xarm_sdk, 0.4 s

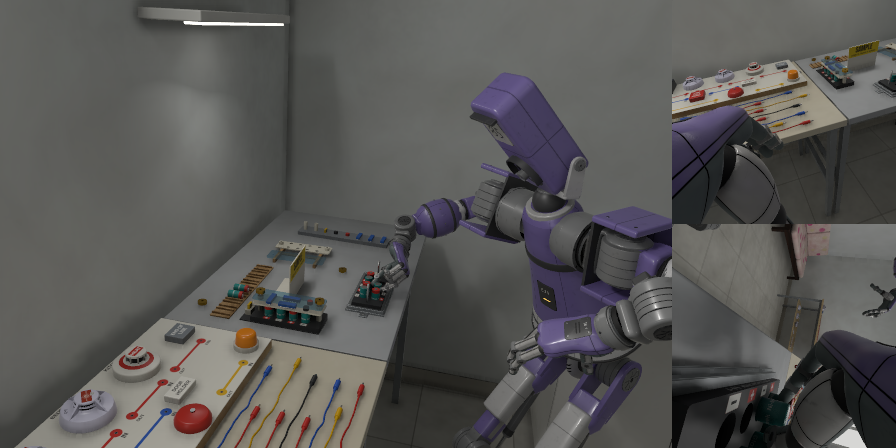R 272 -387 868, 85 6 -52, -7 100 0, 14, tips 15 26 124, 15 68 126, 7 44 68, -10 42 62. L 361 297 1062, -27 -32 -91, -76 65 0, 96, tips 15 12 123, 21 -106 124, 4 -106 125, -13 -107 122. Base. Camera 1060 835 1582, -43 -83 -35, -89 44 5
right.set_servo_cartesian([271.9, -386.8, 867.9, 179.6, 58.8, -176.3])
right.set_gripper_position(128)
right.move_thumb(15.2, 26.3, 124.3)
right.move_index(15.1, 67.9, 125.6)
right.move_middle(6.7, 43.7, 68.3)
right.move_ring(-9.8, 41.8, 61.6)
left.set_servo_cartesian([361.0, 297.2, 1062.3, -179.8, -25.0, -130.2])
left.set_gripper_position(850)
left.move_thumb(15.0, 12.0, 123.1)
left.move_index(21.1, -105.7, 124.2)
left.move_middle(4.0, -106.2, 125.3)
left.move_ring(-12.5, -106.9, 121.5)
base.move(0.0, 0.0, 0.0)

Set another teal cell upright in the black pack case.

right.set_servo_cartesian([275.0, -388.3, 891.7, 179.3, 57.8, -177.0])
right.set_gripper_position(130)
right.move_thumb(15.6, 26.5, 124.3)
right.move_index(15.1, 67.5, 125.5)
right.move_middle(5.8, 42.8, 72.9)
right.move_ring(-9.8, 39.7, 65.6)
left.set_servo_cartesian([360.9, 297.4, 1062.5, -179.9, -25.0, -130.2])
base.move(-0.1, -0.1, 0.0)
